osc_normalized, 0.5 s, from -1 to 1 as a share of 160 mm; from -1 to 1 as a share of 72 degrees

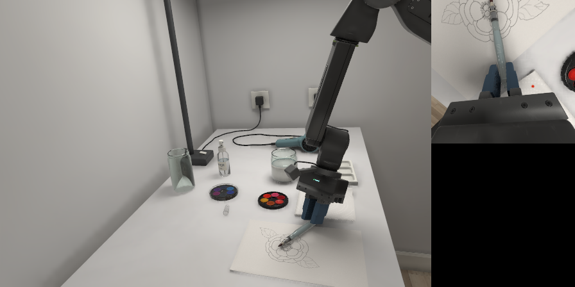R 381 68 23, 26 38 -89, 83 -56 0, 14. Camera 346 717 457, 34 -88 -34, -94 -32 -12

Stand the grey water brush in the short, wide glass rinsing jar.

[0.014, -0.054, 0.236, 0.009, -0.016, 0.014, 0.99]
